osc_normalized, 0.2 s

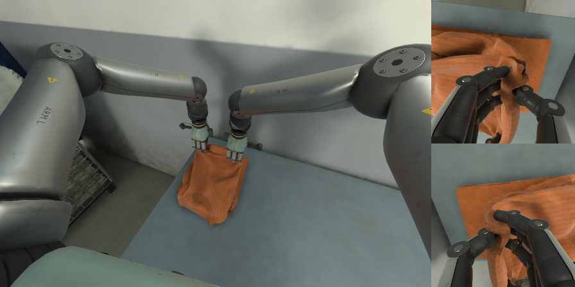R 581 20 168, 7 -1 -100, -98 18 -7, 3, tips 0 -11 144, 23 -4 143, 0 10 147, -23 0 146. L 608 178 170, 7 -2 -100, 98 -17 7, 5, tips 0 17 144, 23 0 145, 0 -6 147, -23 0 144. Base. Head 12 45. Camera 136 18 692, 69 15 -71, 21 -98 0

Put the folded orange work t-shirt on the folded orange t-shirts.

[0.065, -0.007, -0.059, 0.000, 0.000, 0.000, 1.00, 0.000, 0.000, 0.000, 0.000, 0.000, 0.000, 0.000, 0.000, 0.000, 0.000, 0.000, 0.000, 0.065, -0.011, -0.050, 0.000, 0.000, 0.000, 1.00, 0.000, 0.000, 0.000, 0.000, 0.000, 0.000, 0.000, 0.000, 0.000, 0.000, 0.000, 0.000, 0.000, 0.000, 0.000, 0.000, 0.000]
